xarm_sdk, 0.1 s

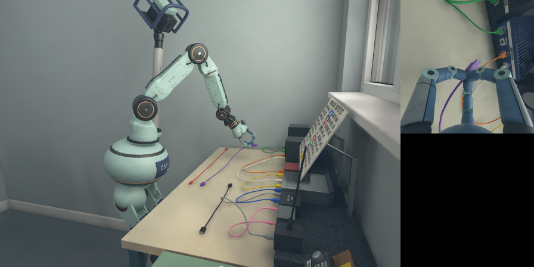R 470 311 86, 59 23 -77, 64 -72 28, 1, tips 0 -9 132, 5 3 130, -8 6 133. Base. Camera 692 -1206 487, -32 92 -21, 95 32 -3
arm.set_servo_cartesian([469.9, 311.0, 85.6, 160.4, -35.0, 53.1])
arm.set_gripper_position(5)
arm.move_thumb(0.0, -9.3, 132.4)
arm.move_index(5.3, 3.1, 130.1)
arm.move_middle(-7.9, 5.9, 132.5)
base.move(0.0, 0.0, 0.0)

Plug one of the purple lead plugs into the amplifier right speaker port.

arm.set_servo_cartesian([508.6, 322.4, 83.4, 160.0, -35.7, 45.3])
arm.set_gripper_position(0)
arm.move_thumb(0.0, -3.4, 128.1)
arm.move_index(0.0, -0.1, 126.4)
arm.move_middle(0.5, -0.3, 125.7)
base.move(0.2, 0.0, 0.0)
